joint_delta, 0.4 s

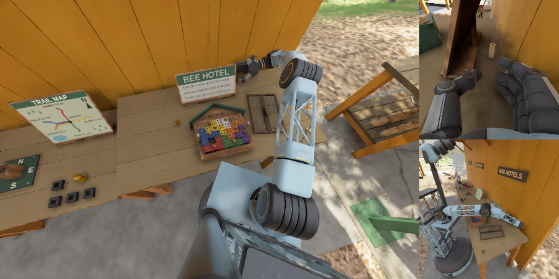R joints -4 76 9 47 52 96 -39, 818 340 52, -51 79 -35, 83 55 3, 29, tips 0 -27 176, 30 25 178, 0 25 178, -30 26 178. Torso joints 452. Base. Camera -3 224 760, 39 14 -91, 34 -94 0

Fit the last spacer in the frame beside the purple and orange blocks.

R476475495554518465486500t500500500i500500500m500500500r500500500 B500500500
